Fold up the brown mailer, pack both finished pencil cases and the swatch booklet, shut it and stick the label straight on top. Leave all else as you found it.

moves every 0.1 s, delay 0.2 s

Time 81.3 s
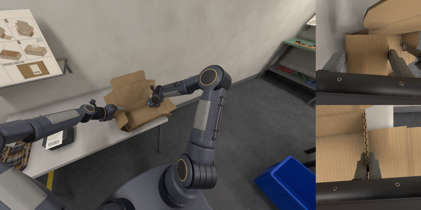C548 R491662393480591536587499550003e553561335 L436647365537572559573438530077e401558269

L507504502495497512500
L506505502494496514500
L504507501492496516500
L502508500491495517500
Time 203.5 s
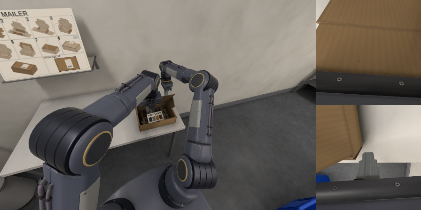C548 R510648402506598483472518594000e545572345 L490624351496599514596500529022e466546271

R461513482
R471514483
R481514485
R490514487
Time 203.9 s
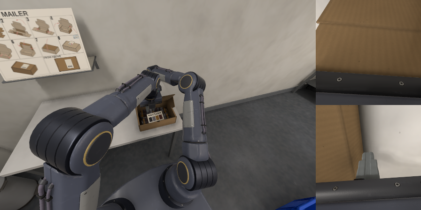C548 R494653395507598480471521594000e536574347 L490624352496599514596500529022e466546272

R494515487
R496512490
R499505495
hold
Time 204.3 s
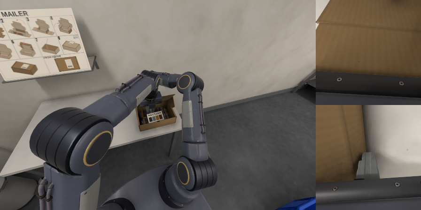C548 R491660390507598481472521594000e536574347 L490624352496599514596500529022e466546272

hold
R499500498500501500500 L499506493
R498500498501501500500e503502501 L499512487499501500500
L500517485
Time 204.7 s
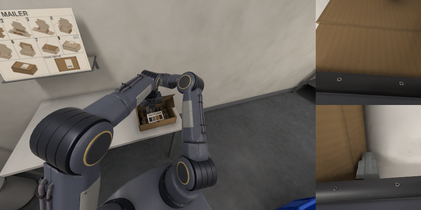C548 R491660390506598481472521594000e536574347 L490624351496599514596500529022e466546272

R499500498501500500500 L500520487
L500523489
R499501498501500501500 L500525492
L499526495
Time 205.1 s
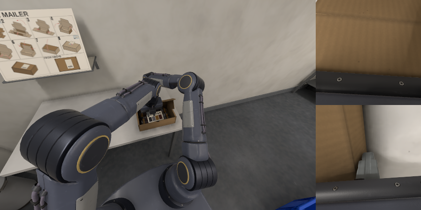C548 R490660390506598482473519594000e537575347 L491630346496599514596499528022e466545270

R499501497500500500500 L499526497
R499502497502500500500 L499527497495500499500
R499503497504500501500 L499526496493500498500
R500503498505500502500 L499525496493499498500
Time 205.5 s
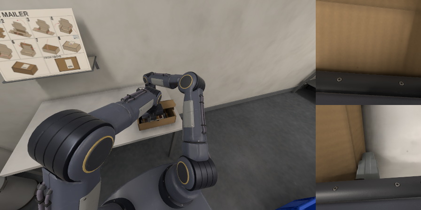C548 R490660391505599484473517595000e537574347 L491639344496599515596500527022e467546270

R500503498506500502500 L499525496494499499500
R500504499507500502500 L499525496495499499500
R500504499507500502500 L500524496496500498500
R500505499508500502500 L500522496496500498500
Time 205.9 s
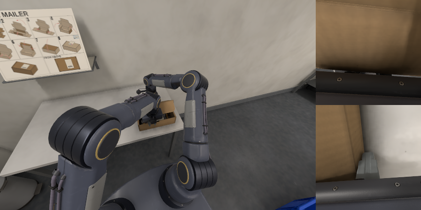C548 R490661391502600493472507596000e539571345 L492650342498600507596500528022e468550276

R500505500508499502500 L500521496495500499500
R500505501508499502500 L499519497496500499500
R499504502508500502500 L499518497497500499500
R499504503510500502500 L500517497497499499500
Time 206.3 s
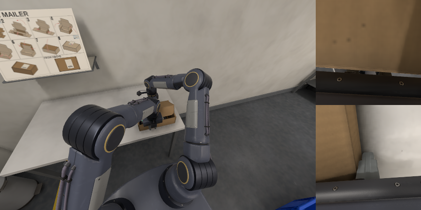C548 R489662392499600503472497596000e541568343 L492659341499600503596500527022e469554280

R499503503510499502500 L500515497
R499503502508499502500 L499510499
R499504502507500502500
R499504502507500502500 L499500500
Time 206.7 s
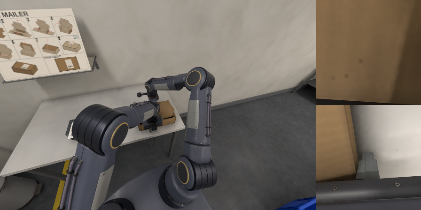C548 R489662394497599513472486595000e542565341 L493664340500600501596500528022e470556283

R499505501507499502500 L500499497
R499506501507499501500 L501498495
R500506502507500501500 L502498494
L501498496
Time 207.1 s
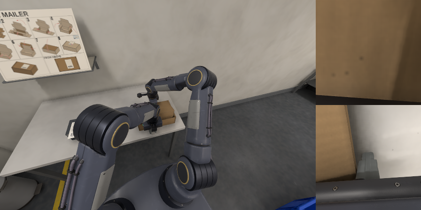C548 R488662395494598521473479594000e542563339 L493665338500600500596500528022e470556283

R500506501504500501500
R500505500 L500498499
hold
hold
